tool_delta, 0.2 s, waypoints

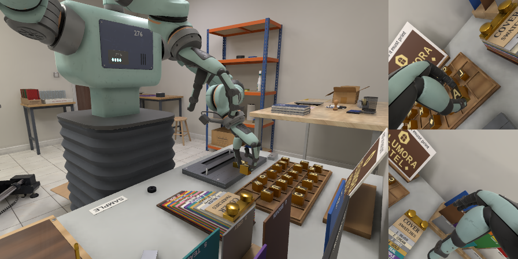R 32 54 413, 0 100 0, 76 0 -65, 81, tips 13 -10 103, 18 89 104, 3 90 105. L 138 228 559, -1 100 1, -73 -1 68, 10, tips 13 -23 104, 14 -56 105, 6 -37 56. Base. Camera 303, 0 22 98, 100 0 0

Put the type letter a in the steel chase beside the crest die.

R501500500500500500500 L461532498497500499490t501488496i501513496m500500498 B500500500
